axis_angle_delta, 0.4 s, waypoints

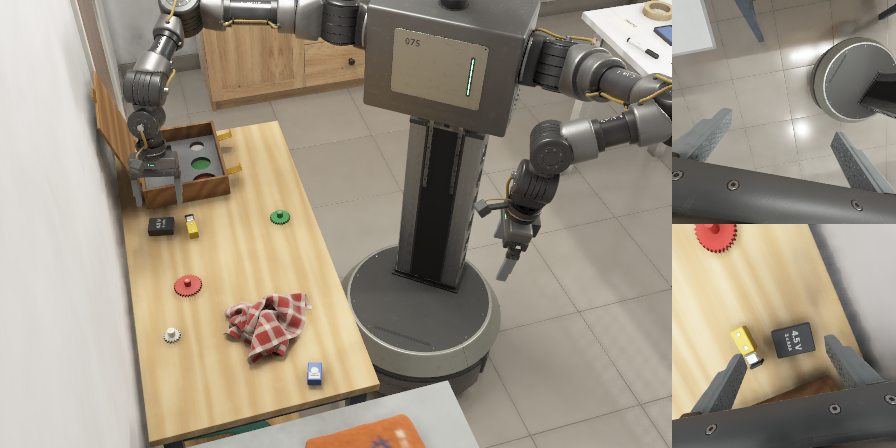R 490 -566 903, 22 11 -97, 44 -90 0, 86. L 441 251 1000, 4 -14 -99, -96 -27 0, 110. Base. Camera 1523 315 2111, -66 -26 -71, -38 93 1

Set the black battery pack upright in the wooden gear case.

right position: 0.2 -1.1 -0.7; rotation: -0.23 -0.11 0.97 1.0
left position: 0.0 0.1 0.0
base: 0.0 0.0 0.0
